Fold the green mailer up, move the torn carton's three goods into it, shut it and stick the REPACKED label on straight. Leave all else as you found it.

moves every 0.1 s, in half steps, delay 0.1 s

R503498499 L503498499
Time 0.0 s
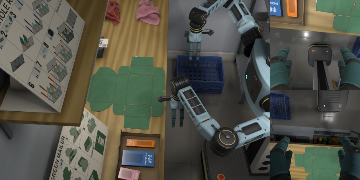C551 R570799560500600500498500400112t519434631i519566631m481566631r481434631e622758614 L541817470500600500501500600112t519566631i519434631m481434631r481566631e578773404

R503494499 L503494499
R503480499e498480499 L503480499e499482502
R503464499e498464499 L503466499e499466502
R503456499e498454499 L503456499e500456500
R503464499e498462499 L503464499e500464500
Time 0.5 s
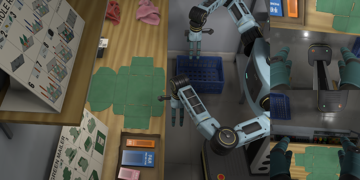C551 R570797560500600500498500400112t519434631i519566631m481566631r481434631e622756614 L541816470500600500501500600112t519566631i519434631m481434631r481566631e578771404

hold
R501490498
L501496498
hold
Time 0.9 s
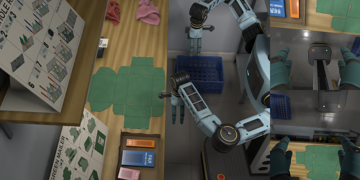C551 R570792560500600500498500400112t519434631i519566631m481566631r481434631e622751614 L541811470500600500501500600112t519566631i519434631m481434631r481566631e578766404

hold
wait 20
L504500501502500501500
L510502508506498496500
L518506521513496492500e500500500
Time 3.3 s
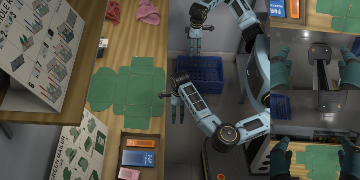C551 R570792560500600500498500400112t519434631i519566631m481566631r481434631e622751614 L541810470500600500501500600112t519566631i519434631m481434631r481566631e578766404

L528510535522492484500e500496500
L541510552531486477500e501500496
Re499494497 L552508569540478469500e503500492
L562502583550470460500e506498489
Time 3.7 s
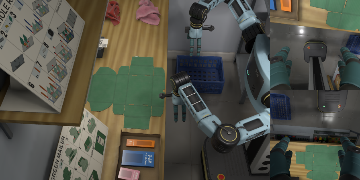C551 R570792560500600500498500400112t519434631i519566631m481566631r481434631e622751614 L543812474505600507499493600112t519566631i519434631m481434631r481566631e578766404

L567490595558460450500e506498487
L567474606561450439500e506502487
L560454614565436427500e506504487
Re497502501 L543438614566422415500e507504486
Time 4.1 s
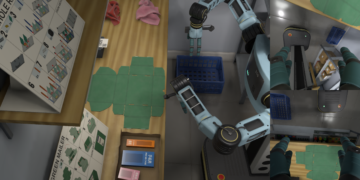C551 R570792560500600500498500400112t519434631i519566631m481566631r481434631e622750614 L555811491525588540474467591112t519566631i519434631m481434631r481566631e579765403

Re496506501 L514422606564408401500e508504482
Re497508501 L474416593561396390500e511504481
Re498502499 L431420571555382377500e511504481
L388442542546372366500e514504479
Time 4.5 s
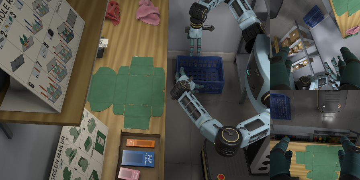C551 R570792560500600500499500400112t519434631i519566631m481566631r481434631e622751614 L559800510532552579422467554112t519566631i519434631m481434631r481566631e580765400

Re498498499 L361476511537370356500e511504481
Re498498499 L357510484529374349500e509500486
L374540467522386345500e504494495
L402562460519400341500e499488502
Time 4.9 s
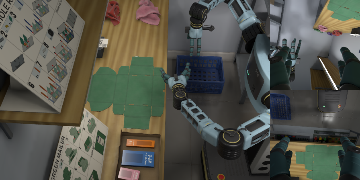C551 R570792560500600500498500400112t519434631i519566631m481566631r481434631e622751614 L539792515495520598406532489112t519566631i519434631m481434631r481566631e582765398

L428580456517408341500e497480508
L451592453516412345500
L470602447513414348500e495476513
R503498499 L488604443511416353500e498468512
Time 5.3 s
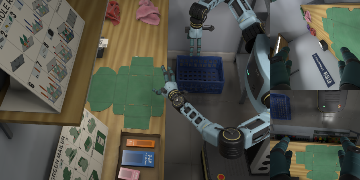C551 R570792560500600500498500400112t519434631i519566631m481566631r481434631e622751614 L525803509464529589479590462112t519566631i519434631m481434631r481566631e582762398

L509604437505416358500e497468514
L524602430492414364500e497468516
L531588422473420383500e496470518
L533566416454436406500e493480521
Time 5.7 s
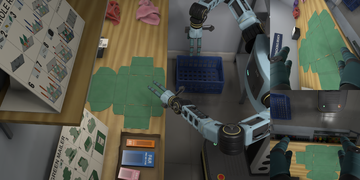C551 R570792560500600500498500400112t519434631i519566631m481566631r481434631e622751614 L523820499461557572563574476112t519566631i519434631m481434631r481566631e582758399

L533540416444452430500e494486517
L533514418441466446500e494488517
L534498419443472457500e495492513
L535488423447478463500e492498516
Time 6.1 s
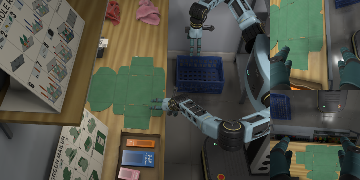C551 R570792560500600500498500400112t519434631i519566631m481566631r481434631e622751614 L528830487474585546593536488112t519566631i519434631m481434631r481566631e581755402

L534480431452480468500e493500514
L532478439459484473500e494500513
L528476448465486477500e494500513
L524478455470490481500e496494511
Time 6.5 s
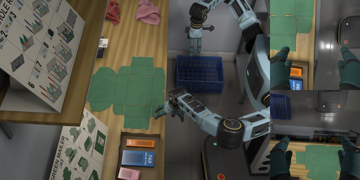C551 R570792560500600500498500400112t519434631i519566631m481566631r481434631e622751614 L534829475489598518599513494112t519566631i519434631m481434631r481566631e580754403

L518480466477492486500e497496509
L512484477484496490500e497498508
hold
hold
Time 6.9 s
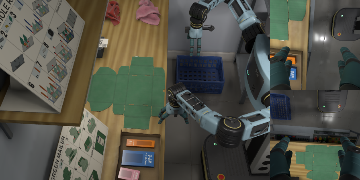C551 R570792560500600500498500400112t519434631i519566631m481566631r481434631e622751614 L537826468498600503600502498112t519566631i519434631m481434631r481566631e580754404

L503498497
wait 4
L503498499
L503498497
hold
hold
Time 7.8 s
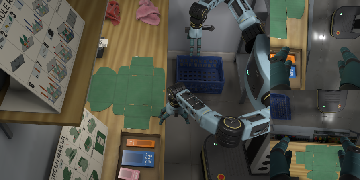C551 R570792560500600500498500400112t519434631i519566631m481566631r481434631e622751614 L538825466500600500600500499112t519566631i519434631m481434631r481566631e580754404

hold
R498522482497500501500t500502500i500498500m500498500r500502500 L503498499
R493546464494500500500t500512500i500488500m500488500r500512500 L503498499500498500500
R486578442489500501500
R481598426487500502500t500511500i500489500m500489500r500511500
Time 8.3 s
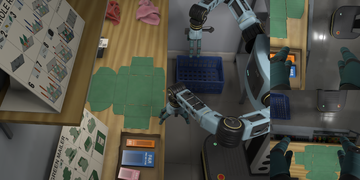C551 R570795558500600499498499400108t519438632i519562632m481562632r481438632e621751614 L538825466500600500600500499112t519566631i519434631m481434631r481566631e580754404

R481614415485500501500t500511499i500490499m500490499r500510499
R480620411483500500500t500511497i500489499m500489499r500511499e433504468
R480620412482498502500t500511491i500489494m500489494r500511494
R480612417484498503500t500517483i500487487m500487487r500513487
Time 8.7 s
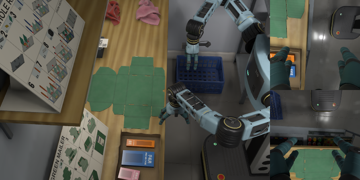C551 R566811545501600492498492400079t519454630i519548631m481548631r481452631e612752610 L538825466500600500600500500112t519566631i519434631m481434631r481566631e580754404

R484596429486500504500t500515484i500484483m500484483r500516483
R488576443489500502500t500511488i500486485m500486485r500514485
R494548462491500501500t500504495i500490489m500490489r500510489
Rt500502497i500496495m500496495r500504495
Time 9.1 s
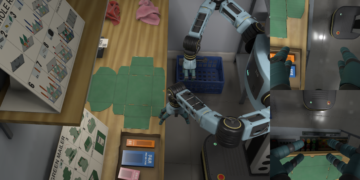C551 R563828534500599485499485401043t519472613i519531616m481531616r481469616e602754605 L538825466500600500600500500112t519566631i519434631m481434631r481566631e580753404

Rt500502498i500498497m500498497r500502497
Rt500502499i500498499m500498499r500502499
R503500499t500506497i500491496m500491496r500509496
Rt500502499i500497499m500497499r500503499 L502500501
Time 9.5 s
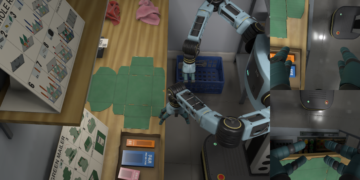C551 R563831531500599483499483401035t519475610i519526611m481526611r481474611e600755603 L538825466500600500600500500112t519566631i519434631m481434631r481566631e580753404

Rt500499500i500501499m500501499r500499499
hold
hold
R503498499
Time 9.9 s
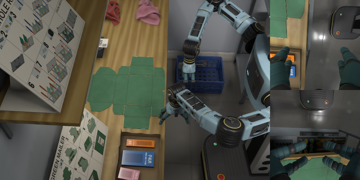C551 R563831531500599483499483402032t519476609i519524609m481524609r481476609e600755604 L538825466500600500600500500112t519566631i519434631m481434631r481566631e580753404

hold
hold
B503498499
B510492497
L501500503 B520482494
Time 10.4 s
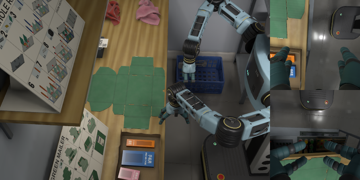C551 R562831531500599483499483401034t519475609i519525609m481525609r481475609e600755604 L538824467500600500600500499112t519566631i519434631m481434631r481566631e580753404

B531473491
B539467488
B544462486
B547460485
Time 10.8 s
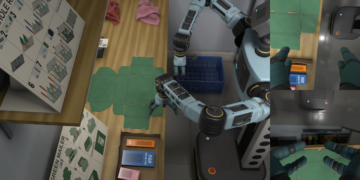C551 R550831547500599483496483402034t519475609i519525609m481525609r481475609e591755616 L523825483500600500600500496112t519566631i519434631m481434631r481566631e566754417

L505496498499500502500 B547460485
B543463486
B537468488
L505498498 B529475491
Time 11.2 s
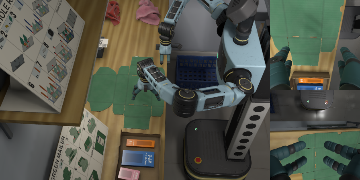C551 R533831569499598483492483402034t519475609i519525609m481525609r481475609e578755636 L504825506500600500600500492112t519566631i519434631m481434631r481566631e543753438

B519483494
B508493498
hold
hold
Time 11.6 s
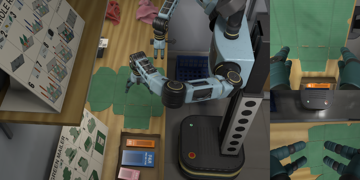C551 R527831577499598482490482402034t519475609i519525609m481525609r481475609e572755645 L497825515500600499600500491112t519566631i519434631m481434631r481566631e534753448

hold
hold
hold
hold
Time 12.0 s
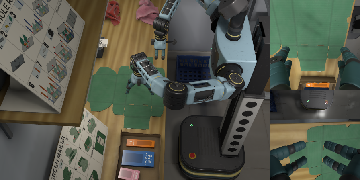C551 R528831576498599483490483402034t519475609i519525609m481525609r481475609e572755645 L498825514500600500600500491112t519566631i519434631m481434631r481566631e534753448

hold
hold
hold
hold
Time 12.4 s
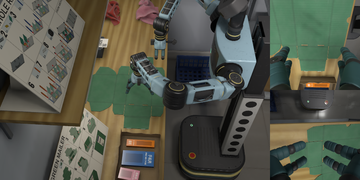C551 R528831576498599483490483402034t519475609i519525609m481525609r481475609e572755645 L498825514500600500600500491112t519566631i519434631m481434631r481566631e534753448

R500514500 L502524501
R501530498 L501552503
R501550498 L501588504
R499564497 L498608506
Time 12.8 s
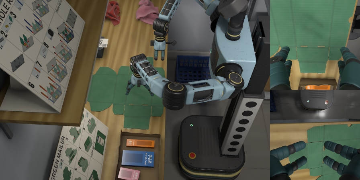C551 R528833576499598483490483402034t519475609i519525609m481525609r481475609e571755645 L498829514500600500600500491112t519566631i519434631m481434631r481566631e533755449

R498570499 L498610506e485550524
R498568499 L501596504e487546525
R501558498 L501574503e491534520
R503546499 L502554501502502501500e496524511
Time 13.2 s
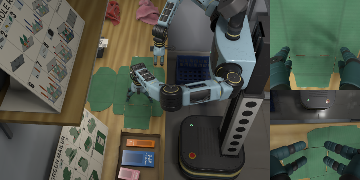C551 R527844576499599483490483402034t519475609i519525609m481525609r481475609e568759643 L497846515500600499600500491112t519566631i519434631m481434631r481566631e531762452

R503528499e491510495 L503540499e497520509
L503534499
L503522499
hold
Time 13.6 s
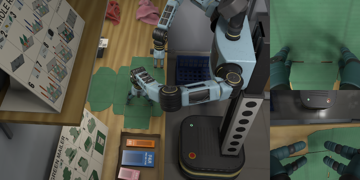C551 R527849576499598483490483402034t519475609i519525609m481525609r481475609e566761642 L497852516500600500600500490112t519567631i519434631m481433631r481567631e530766454

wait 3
Li500501501m500502501r500499501
Lt500499501r500498501
hold
Lt500498501i500502501
Lm500502501
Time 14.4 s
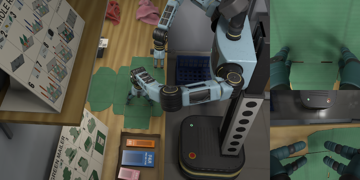C551 R527849576498598483490483402034t519475609i519525609m481525609r481475609e566761642 L497852516500600501600500490112t518567631i519433631m481433631r481567631e530766454

R498500499 Li500502500
R496500499
Lm500503501r500498501
Lr500497501
Li500502501
hold
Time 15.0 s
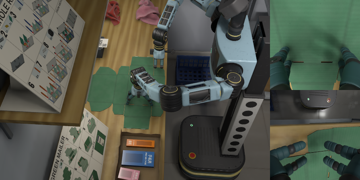C551 R527849576498598483490483402034t519475609i519525609m481525609r481475609e566761642 L497852516500600500600500490112t518567631i519434630m481433631r481567631e530766454

Lt500497500
hold
R500506500497500501500
R501520498491500501500 Lt501498501i500503502m500504502
R499532497487500502500 Lr500497502
R499538496487500502500
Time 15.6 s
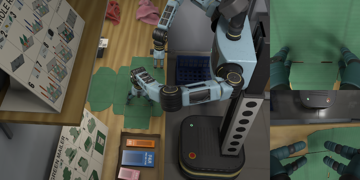C551 R527850576498598482490482402034t519475609i519525609m481525609r481475609e566762642 L497852516500600500600500490112t518566630i519433630m481433631r481567631e530766454

R499532496489500502500 Lt500497502r500496502
R499522491
R498510487496500501500 Li500504501
R498504480
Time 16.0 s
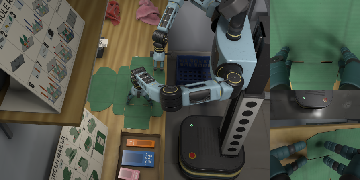C551 R527855575497597475491475404034t519475609i519525609m481525609r481475609e567765643 L497852516500600500599500490112t519566631i519433631m481434631r481567631e530766454

R498500480r500500501
R499496485
R498492487500500500500 Lm500504501
R500486487503500499500 L503518499500500500500r500495501
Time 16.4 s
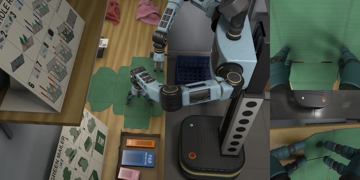C551 R527855573497597474491474404034t519475609i519525609m481525609r481475610e566766642 L497852516500600500599500490112t518566631i519434631m481433631r481567631e530766454

R498478487504498499500
R499470485506498500500t500501500i500499500m500499500 Lm500505502
R498466482509500499500t500504498i500495498m500495498r500505497
R496464475509500499500t500507496i500491496m500491496r500510495
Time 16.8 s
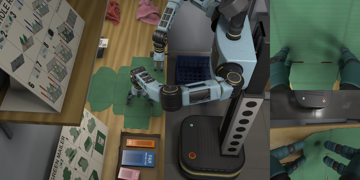C551 R527852573498597476491476403036t519473611i519525609m481525609r481473611e565764642 L497852516500600500599500490112t518567631i519433631m481434631r481566631e530766454

R496462469509500499500t500505497i500494497m500494497r500508496 Lt501496501
R496464463509498499500t500503499i500499500m500499500r500505498e471472469
R494468458509498499500 Lr500496502
R495476454509498499500 Li500505502
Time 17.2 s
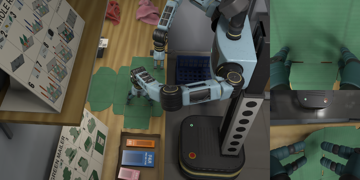C551 R527846570498598482490482402027t519475609i519518606m481518606r481475609e563760639 L497852516500600500599500490112t518566631i519433631m481433631r481566631e530766454

R495478465
R498480489498500499500i500502501m500502501r500503500 L501518498r500496502
R500490517489500501500t500501500i500503501m500503501r500502500
R505508542482500502500
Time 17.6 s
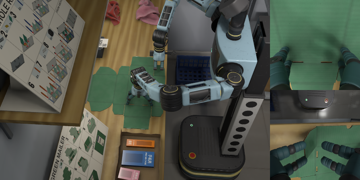C551 R526841565498599486491486401028t519476609i519520608m481520608r481477609e560757635 L497852516500600500599500490112t518566631i519433631m481433631r481566631e530766454

R506528555478500503500t500498501i500504502m500504502r500498501 Lm500506503
R506550557478500503500t500498501
R504562544482500502500 Lt501496502i500505502r500495502
R502566524487500502500i500501500m500501500
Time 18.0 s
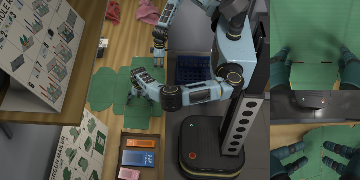C551 R527844572497597475491475404032t519475610i519524609m481524609r481476609e568761644 L497852516500600500599500490112t519566631i519434631m481433631r481566631e530766454

R499548496r500499500
R497520465 Lm500506502
R494486445
R493458436e464478470
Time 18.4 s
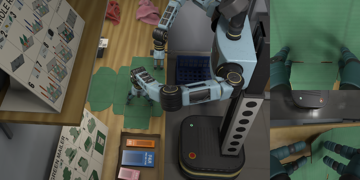C551 R527853574497595469491469405034t519475610i519525609m481525609r481475610e569766645 L497852516500600500599500490112t519566631i519434631m481434631r481566631e530766454

R492446432504500499500e459468465
R493450423509500499500e446466448 Lr500494503
R492468415511500498500e435470431
R492490408516500497500e426484415 Li500505502r500494502
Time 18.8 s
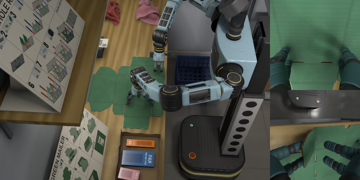C551 R526846563497596471491471405034t519475610i519525609m481525609r481475610e563762639 L497852516500600500599500490112t519567631i519434631m481434631r481567631e530766454

R491514410515500499500e427494405 Lm500506501
R493536415515500499500 Lt501495502
R494550430511500499500t500501499
R497554448
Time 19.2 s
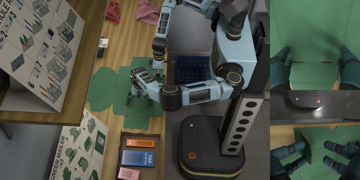C551 R524846550498598480491480403034t519475610i519525609m481525609r481475610e551760625 L497852516500600500599500490112t519566631i519434631m481434631r481566631e530766454

R498546468
Rr500501499
hold
Rt500499501 Li500506503m500505503
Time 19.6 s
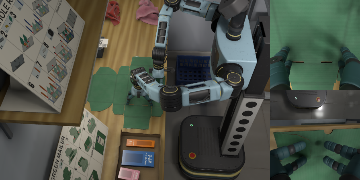C551 R524853543498598483490483402033t519476609i519525609m481525609r481475609e546764617 L497852516500600500599500490112t519566631i519434631m481434630r481566631e530766454

Rr500500501
Lr500494503
Lr500494502
R493494502t500499502 Li500506502
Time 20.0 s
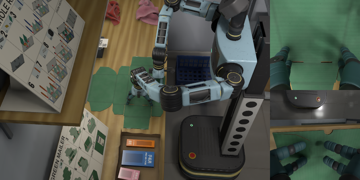C551 R524853543498598483490483402033t519476608i519525609m481525609r481476608e546764617 L497852516500600500599500490112t519566631i519434631m481434631r481566631e530766454

R479474505r500499502 Lt500495501m500506502
R456460518500500500500t500499502
R428456532r500499500
R409466549
